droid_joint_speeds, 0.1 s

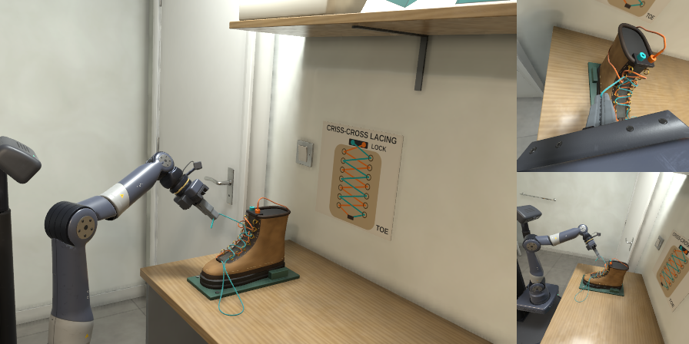R joints -28 8 61 -38 80 5, 515 85 186, 67 -34 -66, 11 -84 53, 1. Torso joints 172. Base. Camera -205 -1167 642, 56 80 -21, 83 -56 6

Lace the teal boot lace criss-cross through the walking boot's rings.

[0.35, -0.21, -0.05, 0.68, -0.05, -1.58, 1.00, 0.000, 0.000, 0.000, 0.00]
